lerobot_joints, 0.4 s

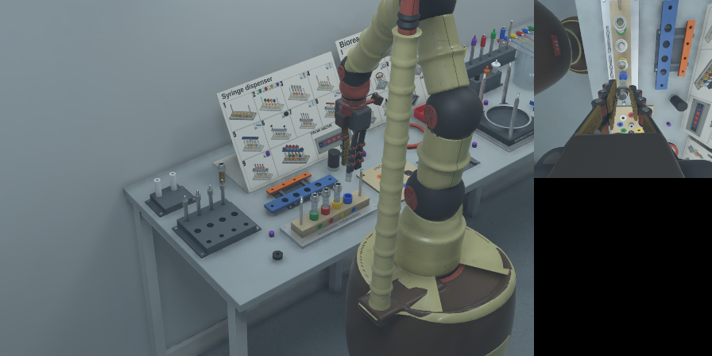R joints 12 -7 33 115 0 38 -105, 421 -84 175, 0 0 -100, 100 4 0, 22. Torso joints 271. Base. Camera -969 1108 1460, 67 -45 -59, -56 -83 -1
{"j1.pos": 12.2, "j2.pos": -6.7, "j3.pos": 33.4, "j4.pos": 115.5, "j5.pos": 0.1, "j6.pos": 37.8, "j7.pos": -104.7, "grip.pos": 17, "t1.pos": 271.4, "forward.pos": 0.0, "left.pos": 0.0, "turn_left.pos": 0.0}

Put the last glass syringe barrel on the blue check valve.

{"j1.pos": 12.3, "j2.pos": -3.5, "j3.pos": 36.9, "j4.pos": 115.3, "j5.pos": -0.6, "j6.pos": 31.1, "j7.pos": -104.1, "grip.pos": 0, "t1.pos": 271.4, "forward.pos": 0.0, "left.pos": 0.1, "turn_left.pos": 0.0}
